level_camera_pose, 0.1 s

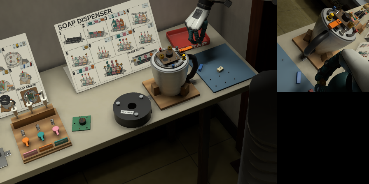R 164 1214 1531, 6 100 -2, -72 3 -69, 7, tips 15 34 124, 23 52 124, 6 60 125, -10 43 56, -22 42 50. Base. Camera 2150, -5 70 71, 100 7 0
R541803633506600498428503431007t500500500i500500500m500500500r500500500l500500500 B500500500

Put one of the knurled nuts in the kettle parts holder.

R546814639504600499417502444000t500510497i499498499m500491496l501500500
